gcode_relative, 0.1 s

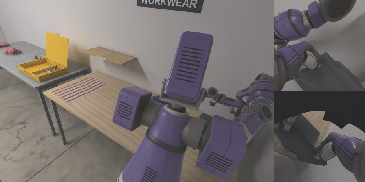R 662 -341 1083, 19 -40 -89, 18 91 -37, 2, tips 20 33 125, 22 51 126, 4 49 126, -13 48 122. L 503 -316 1081, 6 -60 -80, -3 80 -60, 3, tips 13 -39 123, 20 -57 125, 4 -57 125, -13 -55 122. Base. Camera -417 -70 1639, 75 40 -53, 51 -86 7

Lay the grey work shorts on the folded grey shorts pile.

T1 G91 G1 X-0.1 Y1.0 Z-4.0 A0.0 B0.0 C0.0 S0.0
T2 G91 G1 X-0.1 Y1.0 Z-3.0 A0.0 B0.0 C0.0 S0.0
